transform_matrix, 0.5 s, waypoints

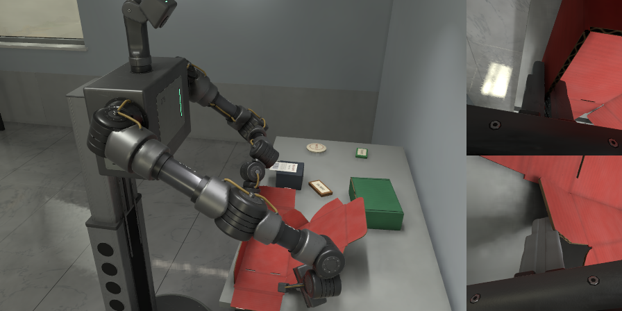R 560 -184 32, -27 63 -73, -45 59 67, 0. L 364 27 48, 0 -50 -87, 100 0 1, 3. Base. Camera 566 -1096 935, -19 87 -46, 98 21 -2
right matrix: -0.851 -0.451 -0.270 0.560 -0.511 0.588 0.627 -0.184 -0.124 0.671 -0.731 0.032; gripper: 0.000
left matrix: 0.006 1.000 0.003 0.364 0.866 -0.004 -0.500 0.027 -0.500 0.006 -0.866 0.048; gripper: 0.003
base: 0.000 0.000 0.000

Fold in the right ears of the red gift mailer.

right matrix: -0.518 -0.847 -0.124 0.523 -0.715 0.348 0.606 -0.173 -0.470 0.403 -0.786 0.066
left matrix: -0.001 1.000 0.001 0.364 0.864 0.002 -0.503 0.026 -0.503 0.000 -0.864 0.048; gripper: 0.000
